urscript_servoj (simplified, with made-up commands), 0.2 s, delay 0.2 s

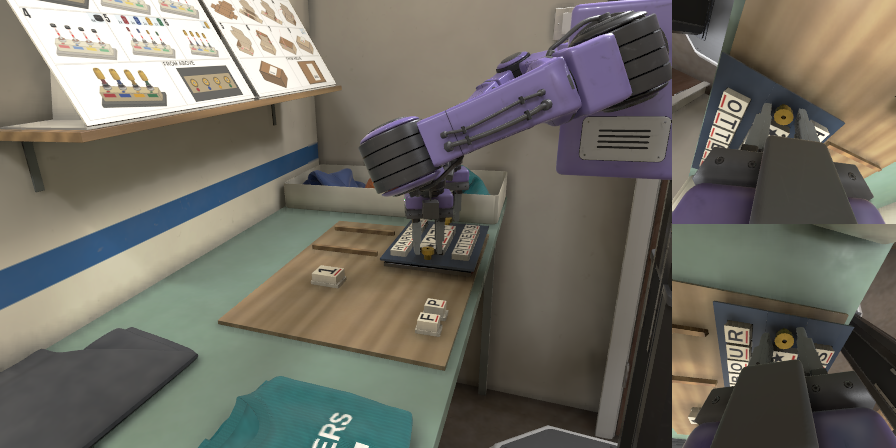R joints 82 55 69 123 -86 -83 163, 374 -176 62, 0 0 -100, -91 -41 0, 36. L joints 68 29 84 113 -84 -99 -131, 365 35 61, 0 0 -100, 92 38 0, 36. Torso joints 794. Base. Camera 118 952 452, 43 -84 -33, -90 -44 -5
right: servoj([1.4333, 0.9535, 1.2072, 2.1538, -1.4927, -1.4548, 2.8437])
right: rq_move(158)
left: servoj([1.1829, 0.5132, 1.4672, 1.9686, -1.4646, -1.7318, -2.2863])
left: rq_move(158)
set_torso([0.794])
set_base([0.000, 0.000, 0.0000])

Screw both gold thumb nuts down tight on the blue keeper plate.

right: servoj([1.5372, 1.0028, 1.2708, 2.2392, -1.3220, -1.5826, 2.8851])
left: servoj([1.3023, 0.5303, 1.5088, 2.0490, -1.2938, -1.8189, -2.2125])
